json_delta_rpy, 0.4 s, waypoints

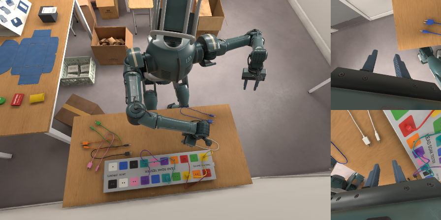R 477 -52 167, -13 -20 -97, 83 -56 1, 32. L 315 398 256, 35 13 -93, -52 -79 -30, 42. Base. Camera 649 -251 1045, -38 15 -91, 28 96 4

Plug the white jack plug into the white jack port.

{"right": {"position": {"x": 0.4, "y": -0.6, "z": -0.3}, "rotation": {"roll": 0.1, "pitch": 0.0, "yaw": 0.0}}, "left": {"position": {"x": 0.5, "y": -0.5, "z": 0.0}, "rotation": {"roll": 0.1, "pitch": 0.1, "yaw": 0.0}}, "base": {"forward": 0.8, "left": 0.2, "turn_left": 5.6}}
